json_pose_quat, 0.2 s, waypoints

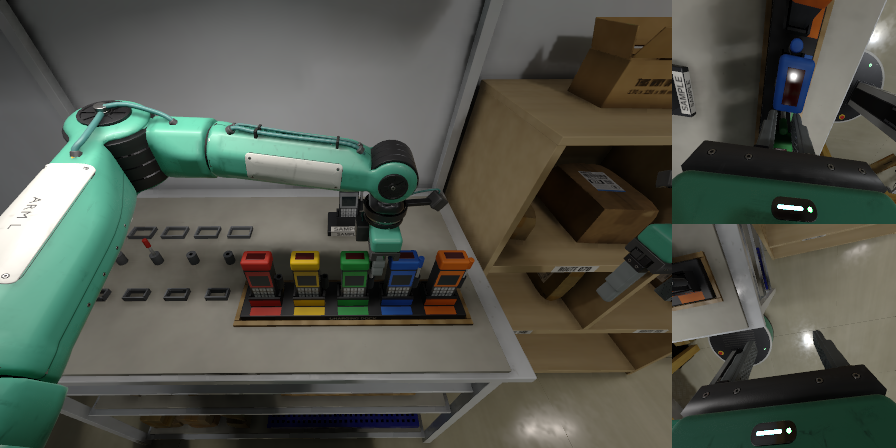R 403 -434 219, 0 -1 -100, 8 -100 1, 80. L 484 -50 154, 0 0 -100, -100 -8 0, 21. Base. Camera 138 4 571, 74 5 -68, 7 -100 0
{"right": {"position": [0.403, -0.434, 0.219], "rotation": [0.004, 0.999, 0.038, 0.001], "gripper": 0.080}, "left": {"position": [0.484, -0.050, 0.154], "rotation": [0.000, -0.733, 0.680, 0.001], "gripper": 0.021}, "base": [0.000, 0.000, 0.000]}

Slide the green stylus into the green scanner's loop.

{"left": {"rotation": [0.000, -0.733, 0.680, 0.002], "gripper": 0.028}}
